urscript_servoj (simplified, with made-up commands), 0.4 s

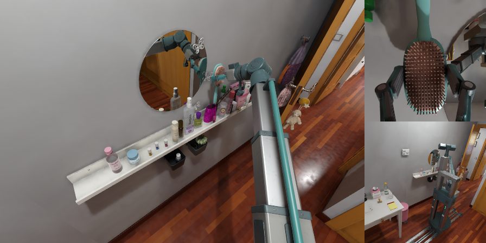R joints -43 107 170 175 44 -63 -49, 622 721 1217, 3 88 -48, -100 4 0, 68. Torso joints 597. Base. Head 52 42. Camera 6 236 1593, 46 59 -67, 79 -61 0
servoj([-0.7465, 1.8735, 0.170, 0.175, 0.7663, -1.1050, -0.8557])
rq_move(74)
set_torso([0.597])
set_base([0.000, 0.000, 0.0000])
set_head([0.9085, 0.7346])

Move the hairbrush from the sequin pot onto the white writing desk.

servoj([-0.7156, 1.9706, 0.148, 0.153, 0.5997, -1.2841, -0.8514])
rq_move(101)
set_base([0.000, 0.000, 0.0001])
